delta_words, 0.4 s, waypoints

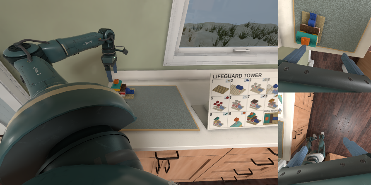R 445 34 -123, 0 100 0, 54 0 -84, 110. L -156 286 552, -1 100 0, -3 0 -100, 110. Base. Head 57 37. Camera 499, 0 60 80, 100 0 0

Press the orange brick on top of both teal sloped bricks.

R right 0 L near 2 tipaway 0
